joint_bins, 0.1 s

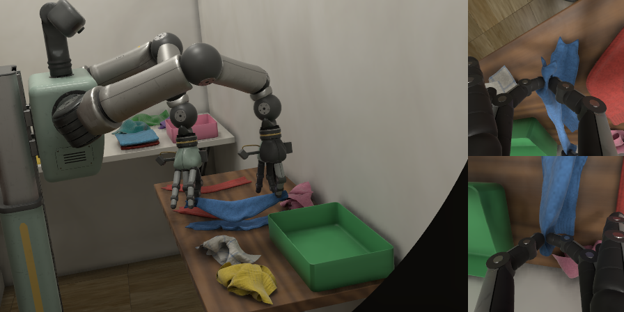R joints 117 31 -127 92 -76 18 53, 566 -275 92, -3 -16 -99, -4 99 -16, 0, tips 0 -10 144, 23 84 143, 0 7 145, -23 78 145. L joints 111 -13 -102 99 -59 15 80, 345 -208 93, -3 -19 -98, 58 80 -18, 1, tips 0 11 144, 23 -88 140, 0 -8 145, -23 -78 145. Torso joints 649. Base. Camera -3 -1859 686, 27 92 -27, 95 -30 -9

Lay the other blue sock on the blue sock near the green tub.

128 127 127 127 127 127 129 0 128 128 128 128 128 128 128 128 128 128 128 128 125 130 128 129 131 126 128 0 128 128 128 128 128 128 128 128 128 128 128 128 128 128 128 128
